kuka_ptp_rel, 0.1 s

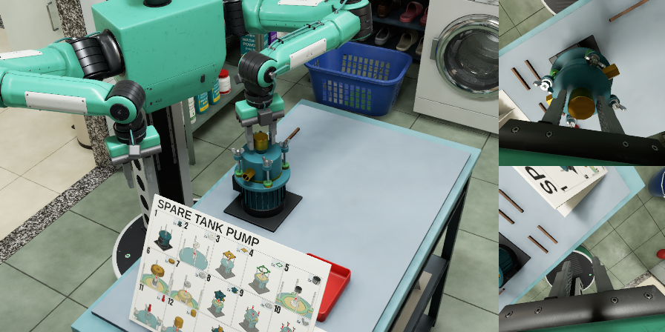R joints 130 56 -122 112 -69 86 58, 517 -313 261, -1 -1 -100, -16 -99 1, 32. L joints 102 22 -91 102 101 -91 67, 527 17 228, 0 1 -100, 24 97 1, 48. Torso joints 631. Base. Camera 1564 -676 1123, -67 42 -61, 56 83 -4

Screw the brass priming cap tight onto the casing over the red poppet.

R: PTP_REL {A1 0.07, A2 0.03, A3 0.03, A4 -0.03, A5 0.06, A6 0.08, A7 -0.04}
L: PTP_REL {A1 1.17, A2 -0.21, A3 -1.32, A4 -0.14, A5 0.88, A6 0.90, A7 11.68}
